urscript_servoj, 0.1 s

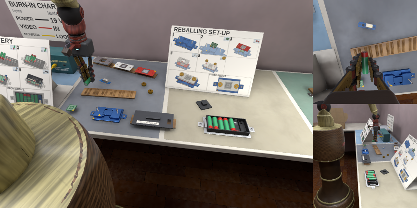R joints -26 29 36 92 2 22 14, 511 246 97, 0 2 -100, 18 -98 -2, 17. Torso joints 356. Base. Camera 19 -302 569, 67 28 -69, 41 -91 2
servoj([-0.4616, 0.5091, 0.6198, 1.6073, 0.0409, 0.3899, 0.2380])
rq_move(223)
set_torso([0.356])
set_base([0.000, 0.000, 0.0000])

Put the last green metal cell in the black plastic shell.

servoj([-0.3377, 0.4606, 0.6279, 1.6560, 0.0881, 0.3938, 0.3381])
rq_move(255)
set_base([0.000, 0.000, 0.0002])
